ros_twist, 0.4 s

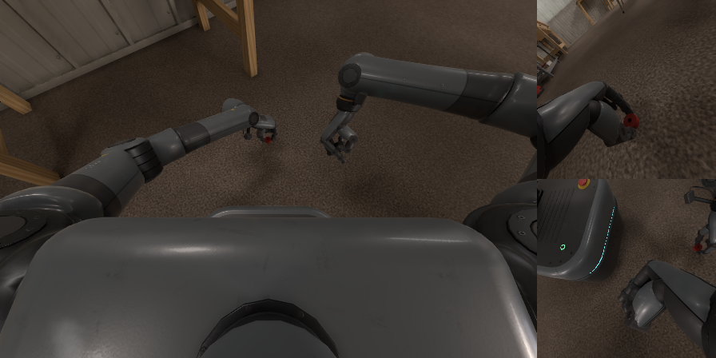R 365 -219 268, -64 -49 -59, 0 77 -64, 0, tips 23 44 80, 24 48 124, 6 44 75, -13 40 66. L 575 3 55, -5 -4 -100, -42 91 -2, 10, tips 15 -27 123, 25 -62 125, 6 -45 64, -13 -42 57. Base. Head 0 69. Camera 106 0 761, 36 0 -93, 0 -100 0

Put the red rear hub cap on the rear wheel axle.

right_twist: {linear: {x: 0.000, y: 0.000, z: 0.000}, angular: {x: 0.00, y: 0.00, z: 0.00}}
right_gripper: {position: 0.000}
right_thumb: {thumb_x: 0.000, thumb_y: 0.000, thumb_z: 0.000}
right_index: {index_x: 0.000, index_y: 0.000, index_z: 0.000}
right_middle: {middle_x: 0.000, middle_y: 0.000, middle_z: 0.000}
right_ring: {ring_x: 0.000, ring_y: 0.000, ring_z: 0.000}
left_twist: {linear: {x: -0.077, y: 0.064, z: 0.172}, angular: {x: -0.13, y: 0.46, z: 0.13}}
left_gripper: {position: 0.000}
left_thumb: {thumb_x: 0.003, thumb_y: -0.003, thumb_z: 0.000}
left_index: {index_x: -0.001, index_y: 0.003, index_z: 0.000}
left_middle: {middle_x: 0.000, middle_y: 0.000, middle_z: 0.000}
left_ring: {ring_x: 0.000, ring_y: -0.003, ring_z: -0.001}
cmd_vel: {linear: {x: 0.000, y: 0.000}, angular: {z: 0.000}}
head: {pan: 0.00, tilt: 0.00}
